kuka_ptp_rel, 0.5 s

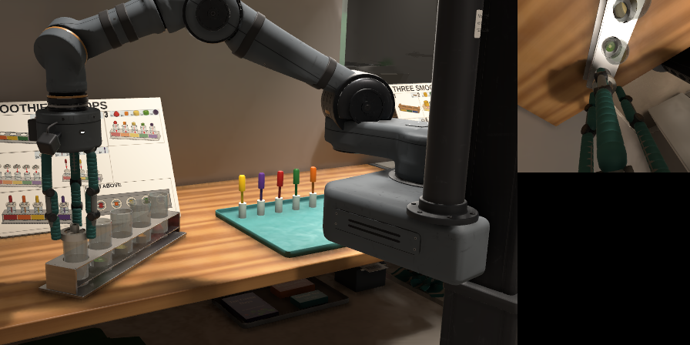R joints -8 -49 53 59 -23 81 37, 469 429 107, -1 0 -100, -4 -100 0, 49. Torso joints 698. Base. Camera -497 865 445, 73 -64 -23, -65 -76 2

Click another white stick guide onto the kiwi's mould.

PTP_REL {A1 -0.32, A2 0.51, A3 -1.85, A4 0.25, A5 -0.74, A6 2.01, A7 -0.90}
GRIP(58.9)
